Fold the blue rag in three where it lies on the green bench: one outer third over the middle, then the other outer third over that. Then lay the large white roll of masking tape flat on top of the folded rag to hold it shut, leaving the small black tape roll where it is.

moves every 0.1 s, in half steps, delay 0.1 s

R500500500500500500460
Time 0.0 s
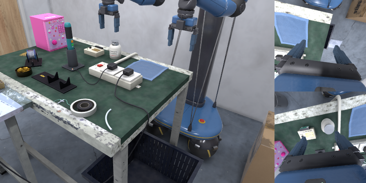C532 R466581534500600500581500442094e532542573 L552581470500600500582500442094e619542510

R523502479500500500460 L528500485
R558504445500500500460 L571500462
R582506426500502500500 L596500449
R588506420500502500460 L603500444
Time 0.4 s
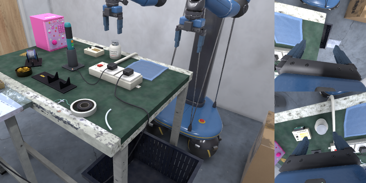C532 R476583524500600500581500442067e537543572 L565581463500600500582500442094e626544511

R585506421500502500463 L602498446
R581508423 L598498448
R571508431 L588500454
R562506439 L575500460
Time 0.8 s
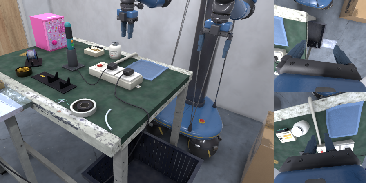C532 R493584509499600501581501441030e540543570 L585581453499600500582501442094e632545513

R542504460 L550500473
R520502484498500499500 L522500488
R504500498
hold
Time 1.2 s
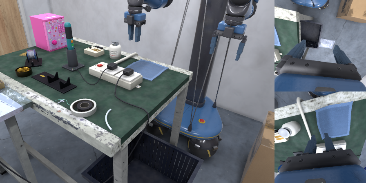C532 R500585502500600500581501441030e542543568 L593581448500600500581500442094e634545513

hold
hold
R500500500 L502502501
R500508500e500510500 L502510501e502510501
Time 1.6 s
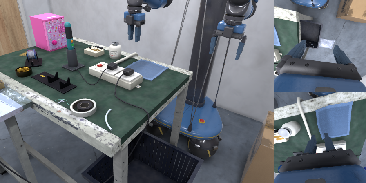C532 R500585502500600500581500441030e542543568 L593581448500600500582500442094e634545513

R500524500e500524500 L500522500e500524500
R500538500e500536500 L500536500e500536500
R500548500e502540501 L500548500e502540501
R500550500e502540501 L500550500e501540503
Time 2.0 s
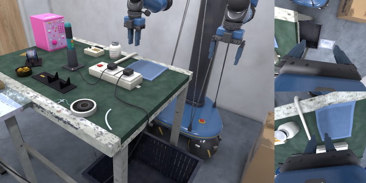C532 R500591502500600500581500441030e542548568 L593588448500600500581500442094e634550513

R500542500e500540500 L500542500e500540500
R500538500e500540500 L500538500e500540500
R500536500e500540500 L500536500e500540500
R500538500e500540500 L500538500e500540500
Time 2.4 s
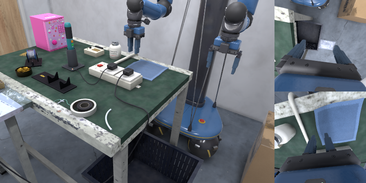C532 R500601502500600500581500441030e542557568 L593598448500600500582500442094e635559513

R500538500e500540500 L500538500e500540500
R500534500e500540500 L500536500e498540499
R500524500e499538497 L500524500e498538496
R500510500 L500508500e498522496
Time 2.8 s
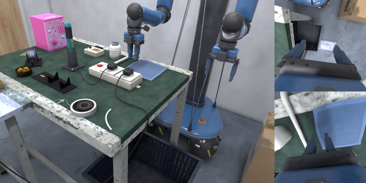C532 R500610502500600500581500441030e542568568 L593607448500600500582500442094e634570513

hold
hold
hold
hold
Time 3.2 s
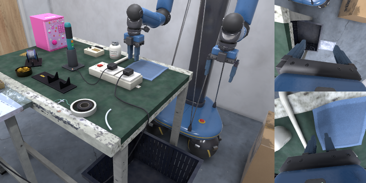C532 R500610502500600500581500441030e541569568 L593606448500600500582500442094e634570513

R499518502500498500500 L500502500
R497532501
R496532500500498500500
R497528501
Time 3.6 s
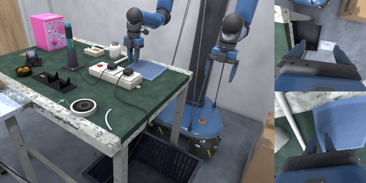C532 R499614502500600500581500442030e542569568 L593607448500600500582500442094e634570513

R499522502
R500516500
R500510500
hold
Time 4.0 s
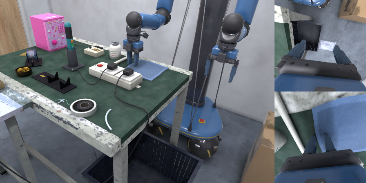C532 R499618502500600500582500442030e542569568 L593607448500600500581500442094e634570513

hold
hold
R500506500500500500496
hold
hold
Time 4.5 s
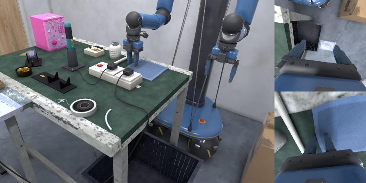C532 R499618502500600500582499442030e542569569 L593607448500600500582500442094e634570513

hold
R499506502502500501496
hold
R498506503502500501496
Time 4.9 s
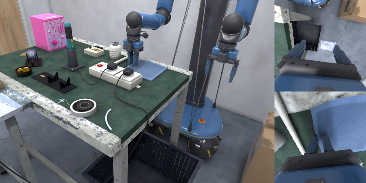C532 R499618501501600499582499442022e542569568 L594607448500600500582500442094e634570513

hold
R498506503502500501496
hold
R498506503502500501496
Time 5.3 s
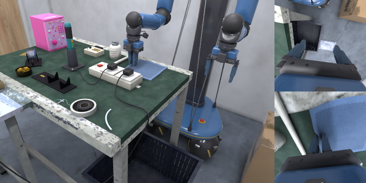C532 R499618501501600500582499443015e542569568 L593607448500600500582500442094e634570513

hold
R498506503502500501497
hold
R498506503500500500497
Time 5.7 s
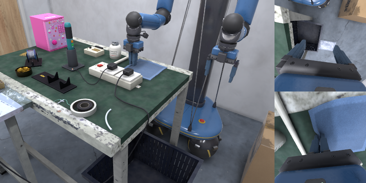C532 R499618501500600500582499443009e542569568 L593607448500600500581500442094e634570513

hold
hold
R504484498
R510464495502500501497
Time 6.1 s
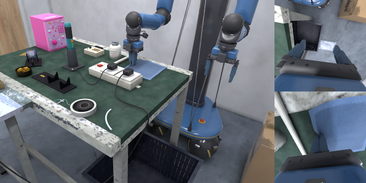C532 R499618501501600499582499443005e542569569 L593607448500600500581500442094e634570513

R520460487
R530466479
R538476474500500500506
R540488471
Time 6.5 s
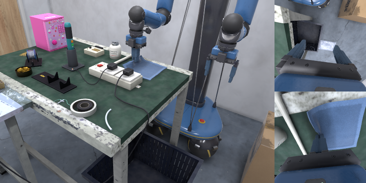C532 R504610498500600500582500443004e542568566 L593607448500600500582500442094e634570513

R539504472
R537518476
R532530480
R524536484
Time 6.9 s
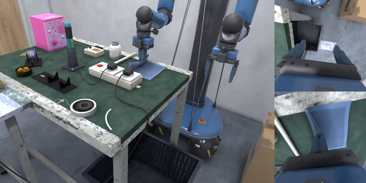C532 R512611493500600500582500443004e544568564 L593607448500600500582500442094e634570513

R513524491
R504508498
hold
hold
